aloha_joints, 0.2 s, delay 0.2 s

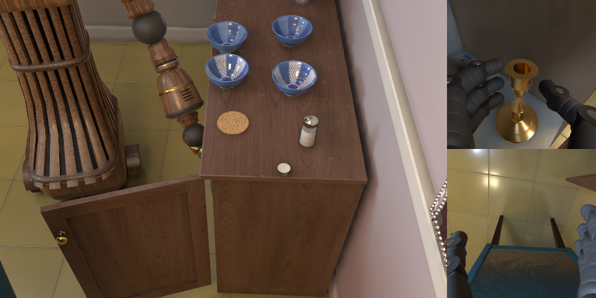R joints 26 0 88 0 -114 -90, 578 -237 326, 0 0 -100, 0 100 0, 126, tips 0 -75 145, 23 74 147, 0 74 147, -23 74 147. L joints 3 18 37 34 33 84, 523 530 97, 88 41 -24, 42 -91 0, 40, tips 0 30 145, 23 -28 146, 0 -28 147, -23 -28 146. Torso joints 618. Camera 1303 355 1236, -64 11 -76, 18 98 -1
[0.055, 0.310, 0.652, 0.595, 0.568, 1.473, 0.32, 0.000, 0.030, 0.145, 0.023, -0.028, 0.146, 0.000, -0.028, 0.147, -0.023, -0.028, 0.146, 0.449, 0.000, 1.543, 0.000, -1.992, -1.571, 1.00, 0.000, -0.075, 0.145, 0.023, 0.074, 0.147, 0.000, 0.074, 0.147, -0.023, 0.074, 0.147, 0.618]

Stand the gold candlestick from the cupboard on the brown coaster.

[0.059, 0.310, 0.648, 0.593, 0.568, 1.476, 0.24, 0.000, 0.025, 0.145, 0.023, -0.024, 0.146, 0.000, -0.023, 0.147, -0.023, -0.023, 0.146, 0.449, 0.000, 1.543, 0.000, -1.992, -1.571, 1.00, 0.000, -0.075, 0.145, 0.023, 0.074, 0.147, 0.000, 0.074, 0.147, -0.023, 0.074, 0.147, 0.618]
